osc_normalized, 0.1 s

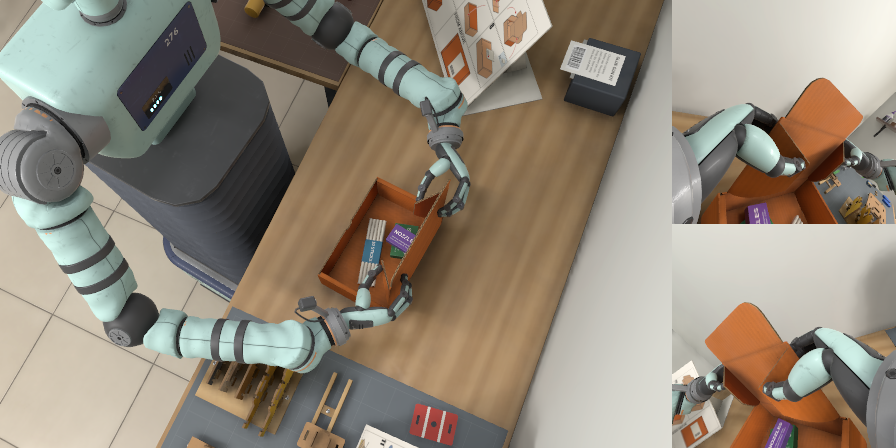R 547 -69 185, -11 98 -14, 99 11 0, 32, tips 13 15 104, 17 59 105, 3 59 105. L 545 82 185, -10 -99 -14, -100 10 0, 31, tips 13 -15 104, 17 -58 106, 4 -58 105. Base. Camera 689 -303 1212, -25 24 -94, 85 52 -9

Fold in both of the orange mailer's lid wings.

[0.012, 0.005, 0.005, 0.000, 0.000, 0.000, 0.34, 0.000, 0.000, 0.000, 0.000, -0.007, 0.000, 0.000, -0.006, 0.000, 0.006, -0.008, -0.002, 0.000, 0.000, 0.000, 0.33, 0.000, 0.000, 0.000, 0.000, -0.025, 0.000, 0.000, 0.007, 0.000, 0.000, 0.000, 0.000]
